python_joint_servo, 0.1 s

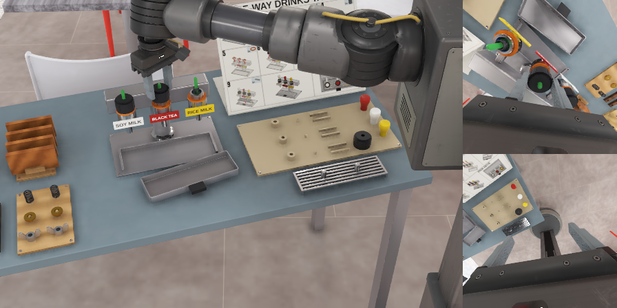R joints 145 -6 -133 103 -29 44 -158, 456 -7 448, 0 0 -100, 0 -100 0, 110. L joints 104 74 -122 74 -73 9 135, 421 670 208, 1 0 -100, -70 71 0, 44. Torso joints 864. Base. Camera -840 465 1131, 74 2 -67, 0 -100 -3
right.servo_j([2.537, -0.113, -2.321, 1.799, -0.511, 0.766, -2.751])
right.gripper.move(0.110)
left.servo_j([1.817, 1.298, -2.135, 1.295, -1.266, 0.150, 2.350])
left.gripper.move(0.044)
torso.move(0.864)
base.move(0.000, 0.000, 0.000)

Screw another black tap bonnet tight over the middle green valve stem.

right.servo_j([2.538, -0.112, -2.320, 1.800, -0.511, 0.766, -2.750])
left.servo_j([1.809, 1.300, -2.135, 1.303, -1.259, 0.147, 2.355])
left.gripper.move(0.035)
